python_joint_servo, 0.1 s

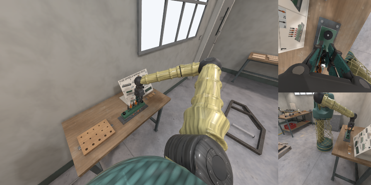R joints 123 73 36 112 -89 -66 -57, 613 -498 941, 0 1 -100, -100 -2 0, 16. Torso joints 749. Base. Camera 115 -58 1607, 57 -51 -64, -66 -75 0
arm.servo_j([2.154, 1.280, 0.623, 1.953, -1.556, -1.155, -0.998])
arm.gripper.move(0.016)
torso.move(0.749)
base.move(0.000, 0.000, 0.000)

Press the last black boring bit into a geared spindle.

arm.servo_j([2.159, 1.281, 0.623, 1.955, -1.554, -1.162, -0.999])
arm.gripper.move(0.000)
base.move(0.000, 0.000, -0.001)
